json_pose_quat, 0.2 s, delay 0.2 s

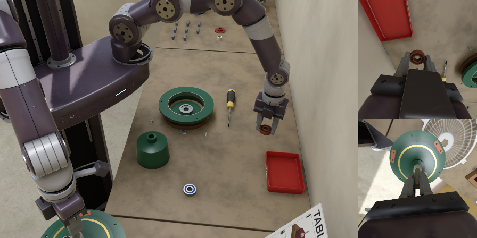R 442 -268 254, 0 0 -100, 100 -2 0, 16. L 456 422 103, -1 0 -100, -93 -36 1, 39. Base. Camera 913 -385 944, -55 50 -67, 68 74 -1
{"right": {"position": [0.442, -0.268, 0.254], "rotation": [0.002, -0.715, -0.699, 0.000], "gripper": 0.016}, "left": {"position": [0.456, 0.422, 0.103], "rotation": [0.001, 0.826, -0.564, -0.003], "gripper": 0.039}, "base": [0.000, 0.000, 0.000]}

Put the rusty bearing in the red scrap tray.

{"right": {"position": [0.439, -0.267, 0.261], "gripper": 0.000}, "left": {"position": [0.453, 0.423, 0.104], "rotation": [0.001, 0.826, -0.564, -0.001], "gripper": 0.029}, "base": [-0.004, -0.002, -0.112]}
